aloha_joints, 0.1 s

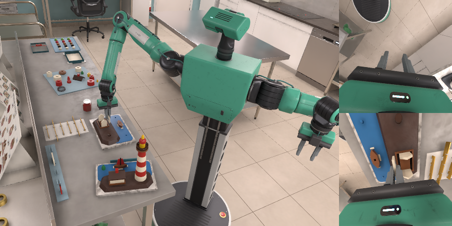R joints 44 115 -100 123 -105 36 -41, 177 -583 85, 1 1 -100, 82 -57 0, 5. L joints 106 100 -78 134 -71 111 -143, 306 449 411, 0 -2 -100, 1 100 -2, 40. Torso joints 809. Base. Camera 1270 295 1085, -76 -33 -56, -46 88 10
[1.847, 1.741, -1.363, 2.342, -1.238, 1.932, -2.489, 0.36, 0.765, 2.006, -1.747, 2.152, -1.837, 0.621, -0.720, 0.04, 0.809, 0.000, 0.000, 0.000]

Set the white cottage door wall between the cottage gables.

[1.846, 1.741, -1.362, 2.342, -1.238, 1.932, -2.489, 0.36, 0.767, 2.002, -1.744, 2.148, -1.840, 0.626, -0.711, 0.00, 0.809, 0.000, 0.000, 0.000]
